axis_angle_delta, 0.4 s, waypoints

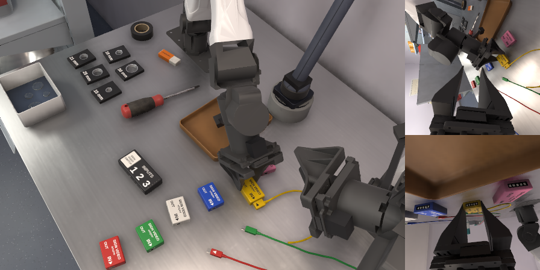R 224 101 14, 8 62 -78, -99 13 0, 34. L 205 183 187, 19 -86 -47, -14 45 -88, 37. Camera 524 315 656, -38 -45 -81, -80 59 4

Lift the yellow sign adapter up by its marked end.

right position: 0.6 -2.0 9.9; rotation: 0.80 0.03 0.60 26.2; gripper: 2.4
left position: 0.4 -1.5 -1.1; rotation: -0.28 0.88 0.38 0.6; gripper: 3.2
